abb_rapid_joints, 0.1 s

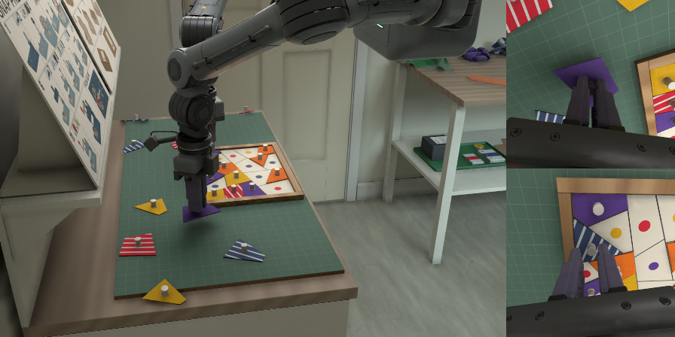R joints 91 15 -113 90 -68 1 64, 475 -62 912, 0 0 -100, -98 -20 0, 22. L joints 98 32 -123 91 -60 6 -62, 518 223 914, 0 0 -100, -50 -87 0, 10. Torso joints 470. Base. Camera 574 1246 1499, -15 -88 -44, -99 17 -1
T_ROB_R: MoveAbsJ [90.9,15.1,-112.5,90.3,-67.7,0.7,63.7], vmax, fine, tool0;
T_ROB_R: g_MoveTo 21.6;
T_ROB_L: MoveAbsJ [97.7,32.0,-123.5,90.5,-60.4,6.1,-61.6], vmax, fine, tool0;
T_ROB_L: g_MoveTo 10.5;
Set_torso [470.0];
Set_base [0.0,0.0,0.0];

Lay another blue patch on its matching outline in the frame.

T_ROB_R: MoveAbsJ [92.9,18.5,-113.5,91.7,-66.4,2.1,62.6], vmax, fine, tool0;
T_ROB_R: g_MoveTo 29.6;
T_ROB_L: MoveAbsJ [98.6,32.1,-122.0,92.5,-62.2,6.0,-56.5], vmax, fine, tool0;
T_ROB_L: g_MoveTo 0.5;
Set_torso [468.7];
